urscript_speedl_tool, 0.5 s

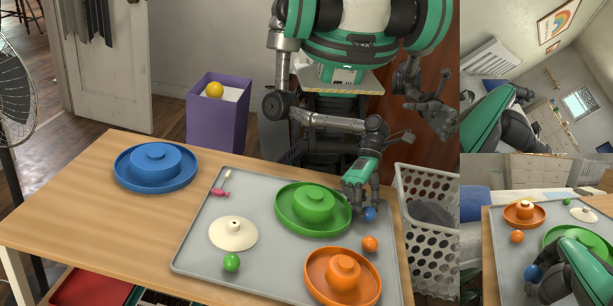R 396 622 740, 27 87 -41, -84 0 -55, 18, tips 15 23 124, 15 68 125, 6 44 70, -10 40 62, -21 40 55. L 520 397 853, -85 -17 -50, -51 4 86, 96, tips 15 12 123, 21 -106 124, 4 -106 125, -13 -107 122, -28 -104 102. Base. Camera 655, 4 54 84, 100 -7 0

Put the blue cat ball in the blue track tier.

speedl(in_tool([-0.040, 0.058, -0.143, -0.13, 0.00, 0.23]), a=5) # right
rq_move(245) # right
set_thumb([-0.002, -0.004, 0.000]) # right
set_index([-0.002, 0.003, 0.001]) # right
set_middle([0.000, 0.000, -0.006]) # right
set_ring([0.000, 0.004, -0.002]) # right
set_little([0.000, 0.002, -0.002]) # right
speedl(in_tool([0.000, 0.000, 0.000, 0.00, 0.00, 0.00]), a=5) # left
rq_move(0) # left
set_thumb([0.000, 0.000, 0.000]) # left
set_index([0.000, 0.000, 0.000]) # left
set_middle([0.000, 0.000, 0.000]) # left
set_ring([0.000, 0.000, 0.000]) # left
set_little([0.000, 0.000, 0.000]) # left
set_base([0.000, 0.000, 0.000])
